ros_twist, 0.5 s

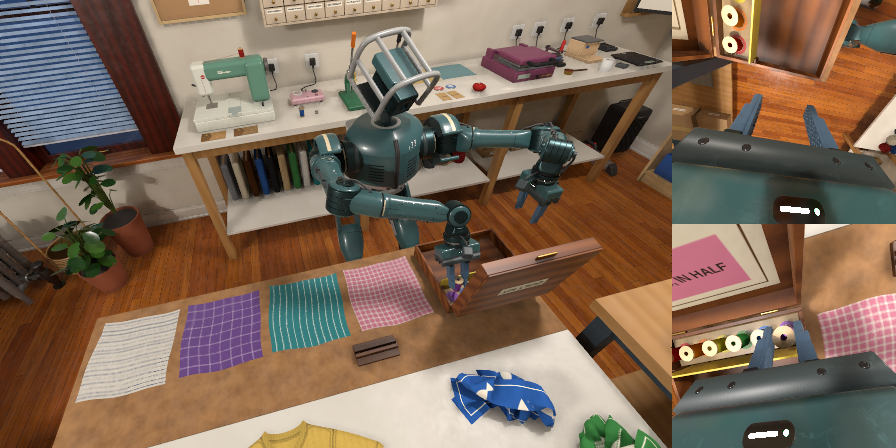R 535 46 103, 43 0 -90, -1 -100 0, 27. L 419 313 201, -1 0 -100, -100 0 1, 59. Base. Camera 979 -374 864, -71 13 -69, 24 97 -6

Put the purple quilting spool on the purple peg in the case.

right_twist: {linear: {x: 0.000, y: -0.001, z: -0.010}, angular: {x: 0.00, y: 0.00, z: 0.00}}
right_gripper: {position: 0.022}
left_twist: {linear: {x: 0.000, y: 0.000, z: 0.000}, angular: {x: 0.00, y: 0.00, z: 0.00}}
left_gripper: {position: 0.059}
cmd_vel: {linear: {x: 0.000, y: 0.000}, angular: {z: 0.000}}
